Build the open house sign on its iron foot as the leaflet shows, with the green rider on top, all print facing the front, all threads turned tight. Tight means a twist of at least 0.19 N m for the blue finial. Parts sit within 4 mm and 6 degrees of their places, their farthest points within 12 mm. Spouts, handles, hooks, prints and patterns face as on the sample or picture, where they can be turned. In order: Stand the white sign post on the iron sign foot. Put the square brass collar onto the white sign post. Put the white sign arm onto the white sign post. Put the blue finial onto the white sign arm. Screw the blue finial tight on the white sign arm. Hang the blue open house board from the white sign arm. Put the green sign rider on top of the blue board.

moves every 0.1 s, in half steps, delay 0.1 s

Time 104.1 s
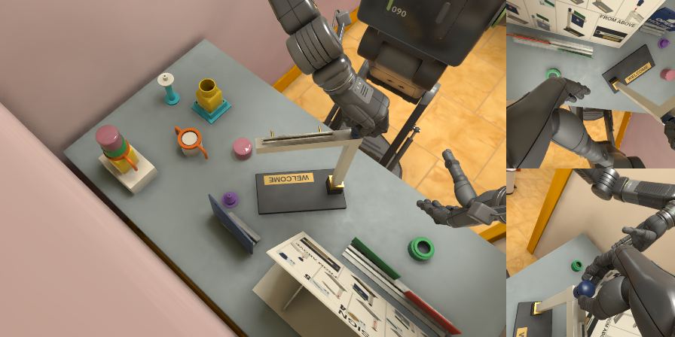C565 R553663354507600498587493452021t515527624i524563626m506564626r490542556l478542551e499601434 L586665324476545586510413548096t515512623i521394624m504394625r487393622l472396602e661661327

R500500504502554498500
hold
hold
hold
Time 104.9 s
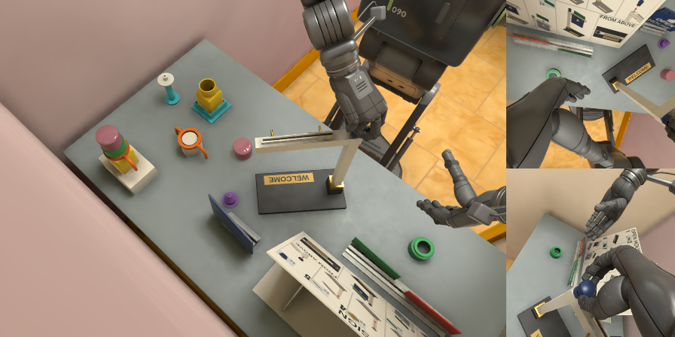C565 R553663354508600497559493420021t515527624i524563626m506564626r490542556l478542551e507587441 L586665324476545586510413548096t515512623i521394624m504394625r487393622l472396602e660661326

Rt500499500i500501500m500501500
R500500504500494500500t500499500i500501500m500501500
R500500504498472502500t500498500i500502500m500502500
R500500504496444501500t500498500i500503500m500503500
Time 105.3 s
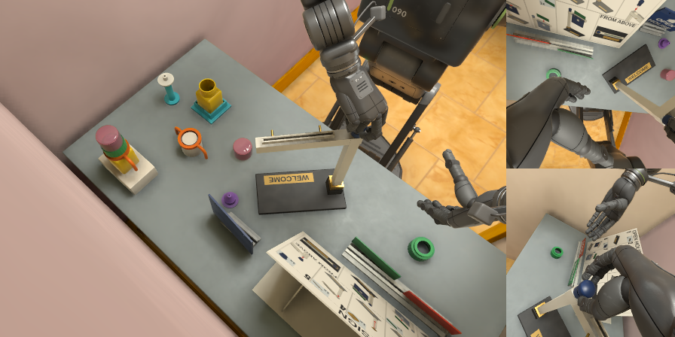C565 R554664354508600498561494421025t515525624i524565626m506565626r490542556l478542551e507587440 L586665324476545586510413548096t515512623i521394624m504394625r487393622l472396602e660661327

R498498502492416501500t500494499i500508499m500507499r500498502l500499502
R498498502492400501500t500495500r500498506l500499503e467590440
R498498502492390503500t500498500i500504499l501497504
R501498504492388503500t500501500m501501500l501499505
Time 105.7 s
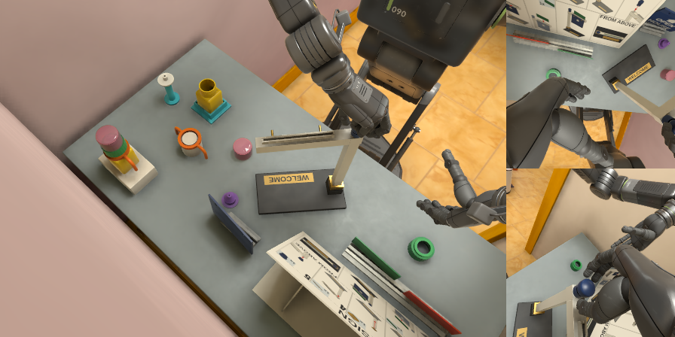C565 R553664354508600498594492467037t515520624i524572625m506572625r490540560l478541554e498603433 L585665324476545586510413548096t515512623i521394624m504394625r487393622l472396602e660661327

R503498504492386503500t500502500r500500502
R501498504492386503500r500500502l500500503
R501498504492388503500r500500502
R500498504492388503500r500500502l500500502
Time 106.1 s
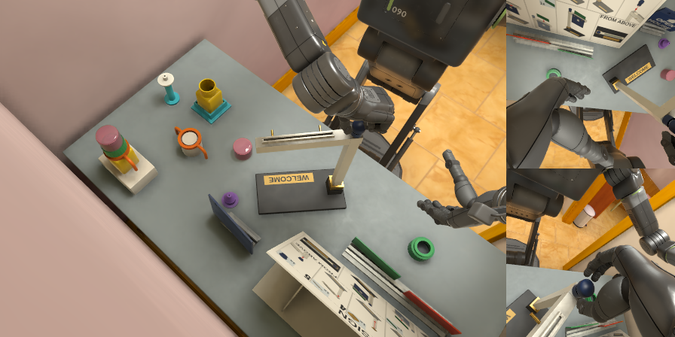C565 R553664354508600497591494542036t515521624i524572625m507572625r490540563l479539558e505614417 L586665324476545586510413548096t515512623i521394624m504394625r487393622l472396602e661661327

R499498506491388505500r500500502
R500498504491388505500e583502448
R501498504491394505500e593460467
R501498504491400505500e599430484
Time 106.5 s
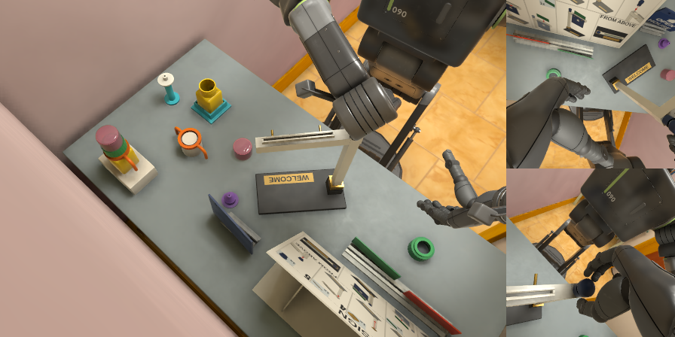C565 R553664354509600497538499592036t515521624i524572625m507572625r490540565l479539560e519617405 L586665324476545586510413548096t515512623i521394624m504394625r487393622l472396602e660661327

R499496506491400505500e585430496
R499496506491394505500
R498498504491390505500e516482504
R498500504492388503500e483500506
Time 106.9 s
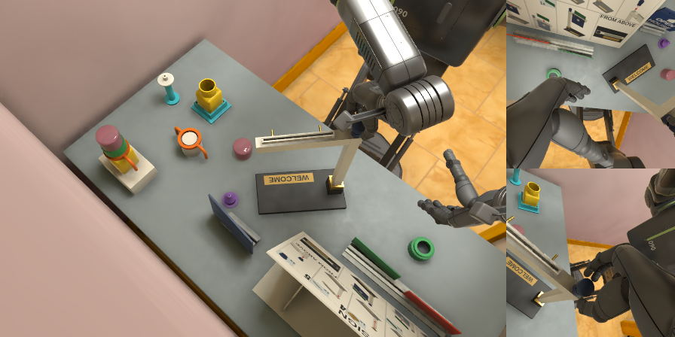C565 R554664355508600497461505592036t515521624i524572625m507572625r490540566l479539560e534605404 L586665324476545586510413548096t515512623i521394624m504394625r487393622l472396602e660660327

R498500504492388503500e461514507
R498498502492388503500
R500496502490388503500e457492525
R502496502490388503500
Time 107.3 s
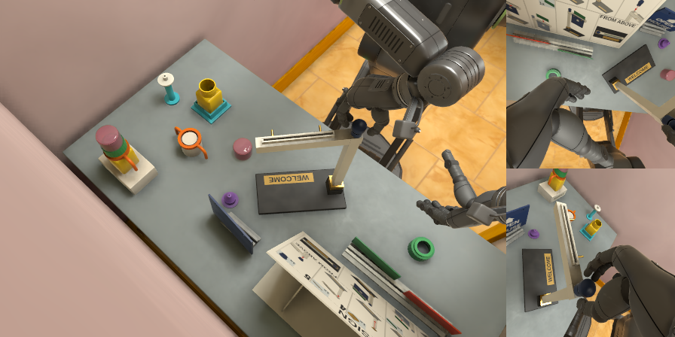C565 R553664354508600498409508540036t515521624i524572625m507572625r490540566l479539560e526605407 L585665324476545586510413548096t515512623i521394624m504394625r487393622l472396602e660661327

R501496504490388503500e452474545
R500498504492388503500
R498498504492388503500
R498498504492388503500
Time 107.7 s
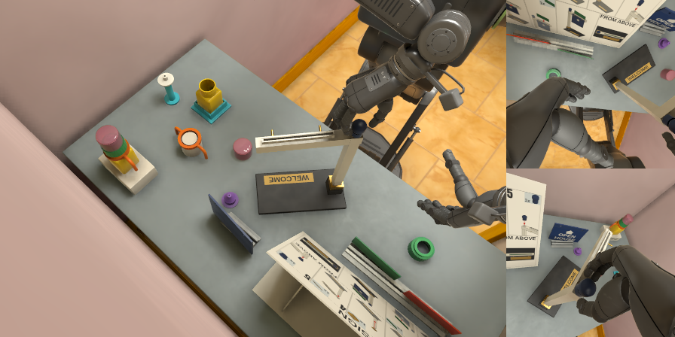C565 R554664354508600498404507474036t515521624i524572625m507572625r490540566l479539560e518602414 L586665324476545586510413548096t515512623i521394624m504394625r487393622l472396602e660661327

R498498504490390503500e415532554
R500498504490388503500
R500498504494414503500
R500498504496454501500
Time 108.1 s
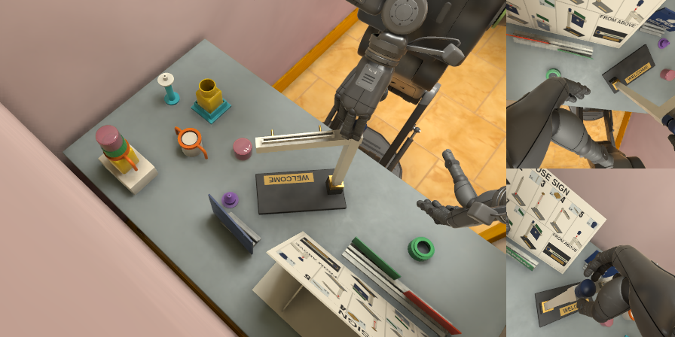C565 R553664355508600498452501412036t515521624i524572625m507572625r490540566l479539560e499608427 L585665324476545586510413548096t515512623i521394624m504394625r487393622l472396602e660660327

hold
hold
hold
R498498502t500503500i499498500m500496500
